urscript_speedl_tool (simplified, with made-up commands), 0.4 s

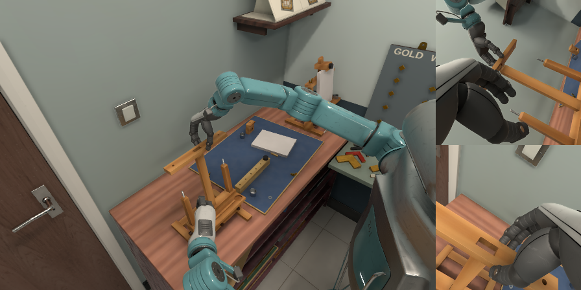R -80 525 641, -5 97 -26, -71 15 69, 32, tips 15 21 124, 23 68 125, 7 68 125. L -82 614 423, -27 73 62, -12 62 -78, 42, tips 15 -18 124, 24 -76 126, 6 -76 126. Base. Camera 1696, -4 64 77, 100 6 0

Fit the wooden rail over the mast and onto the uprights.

right: speedl(in_tool([-0.016, 0.000, 0.058, 0.02, 0.01, -0.01]), a=5)
right: rq_move(209)
right: set_thumb([0.000, 0.000, 0.000])
right: set_index([0.000, 0.000, 0.000])
right: set_middle([0.000, 0.000, 0.000])
left: speedl(in_tool([0.000, 0.000, 0.000, 0.00, 0.00, 0.00]), a=5)
left: rq_move(143)
left: set_thumb([0.000, 0.000, 0.000])
left: set_index([0.000, 0.000, 0.000])
left: set_middle([0.000, 0.000, 0.000])
set_base([0.000, 0.000, 0.000])
